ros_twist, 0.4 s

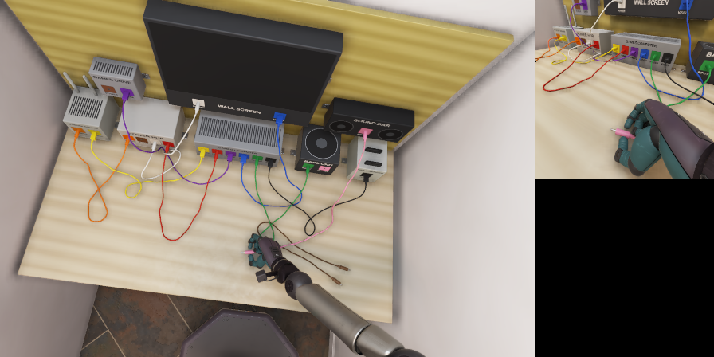R 453 40 -2, -8 54 -84, 99 15 0, 7, tips 17 31 106, 18 63 108, 6 43 74, -10 40 66, -22 39 59. Base. Camera 313 88 1158, 33 -7 -94, 11 -99 11

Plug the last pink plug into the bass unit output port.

twist: {linear: {x: 0.000, y: 0.000, z: -0.002}, angular: {x: 0.00, y: 0.00, z: 0.00}}
gripper: {position: 0.000}
thumb: {thumb_x: 0.000, thumb_y: 0.014, thumb_z: -0.001}
index: {index_x: -0.001, index_y: -0.012, index_z: -0.001}
middle: {middle_x: 0.000, middle_y: 0.000, middle_z: 0.000}
ring: {ring_x: 0.000, ring_y: 0.000, ring_z: 0.000}
little: {little_x: 0.000, little_y: 0.000, little_z: 0.000}
cmd_vel: {linear: {x: 0.000, y: 0.000}, angular: {z: 0.000}}
